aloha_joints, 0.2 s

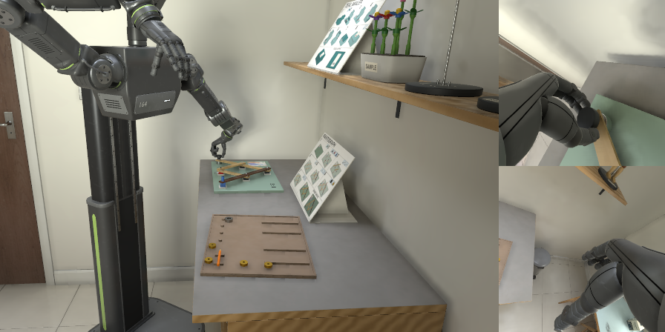R joints -2 122 23 116 -74 62 -140, 452 -304 582, 0 0 -100, 100 0 0, 81, tips 13 -10 103, 18 89 104, 3 90 105, -11 90 102, -24 88 86. L joints 9 43 126 38 -72 -69 91, -85 697 61, 0 0 -100, 99 13 0, 28, tips 13 -15 105, 20 -56 105, 6 -57 105, -8 -34 56, -18 -33 50. Torso joints 916. Base. Camera 1067 -1019 657, -46 83 -30, 87 50 3
[0.165, 0.749, 2.203, 0.662, -1.265, -1.211, 1.589, 0.35, 0.013, -0.015, 0.105, 0.020, -0.056, 0.105, 0.006, -0.057, 0.105, -0.008, -0.034, 0.056, -0.018, -0.033, 0.050, -0.032, 2.138, 0.408, 2.027, -1.299, 1.085, -2.452, 1.00, 0.013, -0.010, 0.103, 0.018, 0.089, 0.104, 0.003, 0.090, 0.105, -0.011, 0.090, 0.102, -0.024, 0.088, 0.086, 0.916, 0.000, 0.000, 0.000]

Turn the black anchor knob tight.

[0.246, 0.584, 2.148, 0.979, -1.115, -1.016, 1.110, 0.14, 0.014, -0.029, 0.103, 0.019, -0.052, 0.104, 0.005, -0.050, 0.103, -0.008, -0.034, 0.053, -0.018, -0.033, 0.048, -0.031, 2.137, 0.407, 2.027, -1.299, 1.086, -2.452, 1.00, 0.013, -0.010, 0.103, 0.018, 0.089, 0.104, 0.003, 0.090, 0.105, -0.011, 0.090, 0.102, -0.024, 0.088, 0.086, 0.916, 0.000, 0.000, 0.000]
